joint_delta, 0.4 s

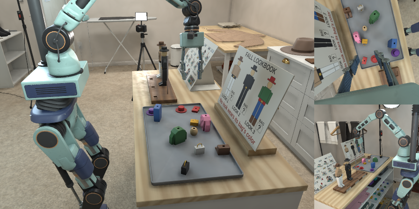R joints -1 38 3 86 -18 59 105, 583 -39 216, -1 -24 -97, -100 2 0, 58. Torso joints 418. Base. Camera 319 -1039 586, 9 89 -45, 99 -11 -2

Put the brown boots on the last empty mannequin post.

R562576462453463451443500 B500500500
